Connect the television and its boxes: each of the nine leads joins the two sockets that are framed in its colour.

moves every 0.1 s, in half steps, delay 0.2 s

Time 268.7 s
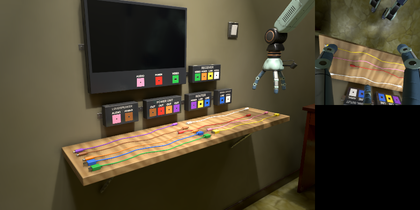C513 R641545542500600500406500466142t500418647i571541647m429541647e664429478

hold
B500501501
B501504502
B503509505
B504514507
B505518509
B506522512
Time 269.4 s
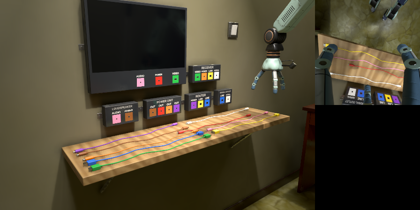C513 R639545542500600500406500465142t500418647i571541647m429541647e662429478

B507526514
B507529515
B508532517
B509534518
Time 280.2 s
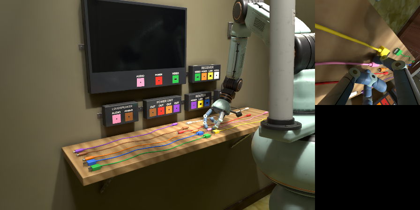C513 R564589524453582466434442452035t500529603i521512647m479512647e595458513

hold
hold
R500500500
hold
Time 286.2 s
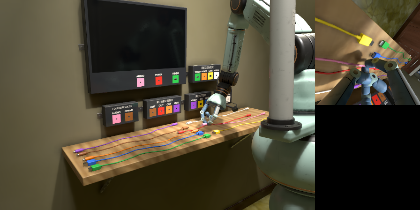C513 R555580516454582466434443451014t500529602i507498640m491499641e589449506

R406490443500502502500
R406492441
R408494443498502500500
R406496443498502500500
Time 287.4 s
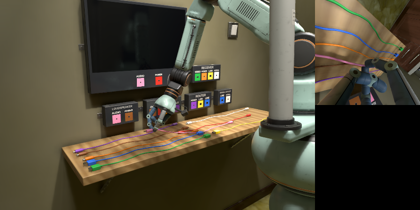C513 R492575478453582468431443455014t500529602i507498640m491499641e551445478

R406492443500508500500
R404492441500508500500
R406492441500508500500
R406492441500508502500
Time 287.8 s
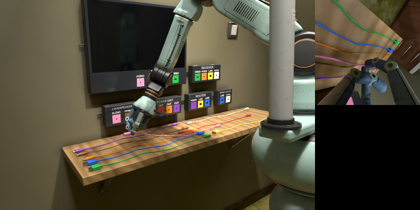C513 R471574466452583471429444458014t500529602i507498640m491499641e542447467

R407492439500510502500
R409494439502512500500
R409496435502514500500
R415496432500514502500
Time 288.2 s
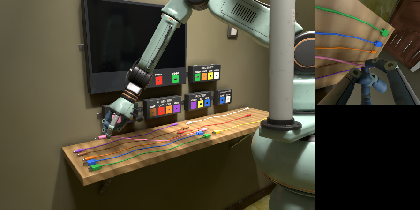C513 R451572453450583474426444462014t500529602i507498640m491499641e534452457

R418498428498516502500
R422502421498518502500
R432506424498516504500
R459504454498510504500
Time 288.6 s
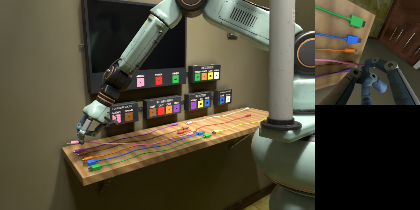C513 R432572438448583480423444470014t500529602i507498640m491499641e526460445

R486502485
R498498500500502500500
hold
hold
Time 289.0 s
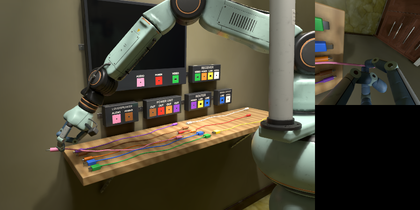C513 R422572427445582483421443476014t500529602i507498640m491499641e523466438

hold
R485502487
R472500479500502502500
R489494491500500502500
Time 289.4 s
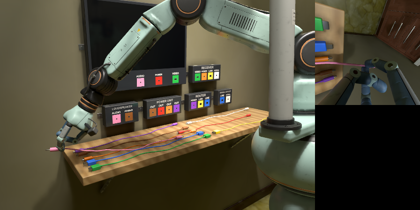C513 R422572427445582484421443477014t500529602i507498640m491499641e523466438

R516486515500496502500
R533490547498496502500
R539504568498496502500
R544514582498498502500
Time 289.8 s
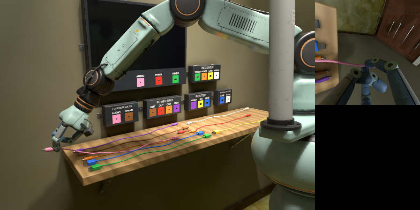C513 R420571426444582484422442476014t500529602i507498640m491499641e523466437

R551516585498502502500
R559514589500508502500
R565512584500512502500
R570510577500518502500
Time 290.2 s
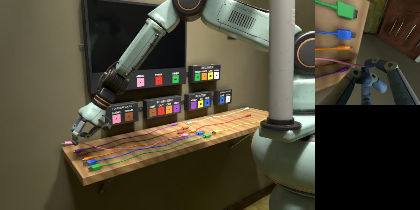C513 R430573443443580482423440477014t500529602i507498640m491499641e526461448

R571506571500522502500
R569502564500526500500
R566502558500530500500
R563500550502532500500
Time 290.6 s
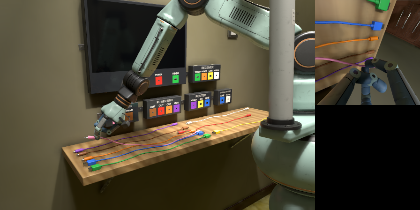C513 R445575460440579489422439486014t500529602i507498640m491499641e532455456

R557496545502534498500
R550496537500536498500
R545494530500538500500
R536494521500538498500
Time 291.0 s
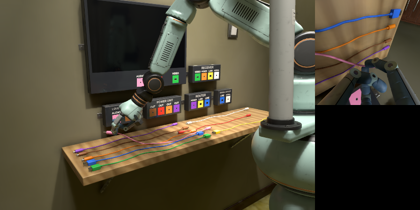C513 R459575472439579504421439505014t500529602i507498640m491499641e537449460

R530494515500538498500
R523494508500538498500
R517492504502538498500
R510492501502538498500
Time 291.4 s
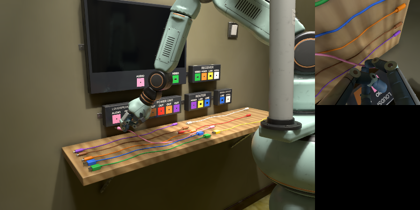C513 R467574478443580520425439527014t500529602i507498640m491499641e539445457

R506492499500538498500
R500492500500538500500
R494492503500538500500
R485492512498538498500
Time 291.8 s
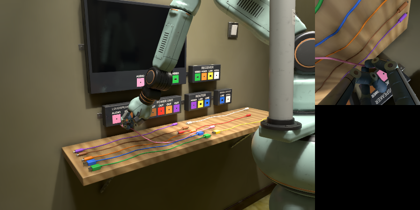C513 R470572478452580535435440547014t500529602i507498640m491499641e538444452

R474492521498536498500
R469494529500526498500
R471498533500516500500
R482500524
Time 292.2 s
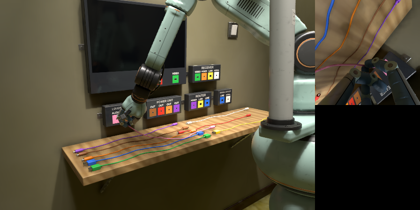C513 R467570481463581546450441564014t500529602i507498640m491499641e536446448

hold
hold
hold
R500500500
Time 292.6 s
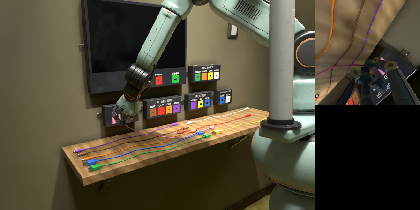C513 R463570486467581549455441567013t500529602i507498640m491499641e534449450

R498500504
R497502506
R495502509
R493502509
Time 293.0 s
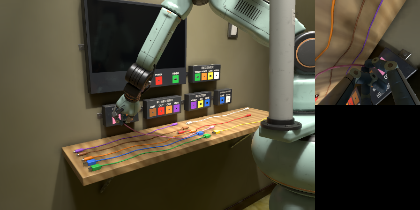C513 R463569486467581549455441567014t500529602i507498640m491499641e534449450

R495502507
R497500506
R497500506
R497500506
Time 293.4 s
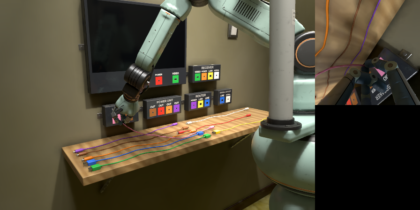C513 R462570488467581549455441567014t500529602i507498640m491499641e533450451

R496500504
R500500500
hold
hold
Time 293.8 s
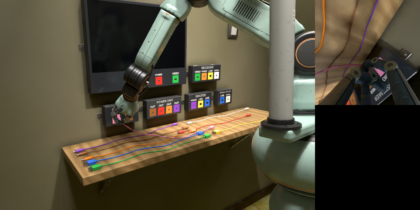C513 R461570489467581549455441567014t500529602i506496639m491497640e533450451

hold
hold
hold
R498496502
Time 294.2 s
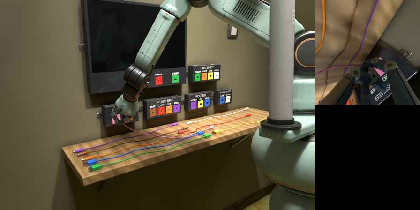C513 R461570489467581549455441567014t500529602i506497639m491498640e533450451

R496494504
R498492504
R498492502
R498492502
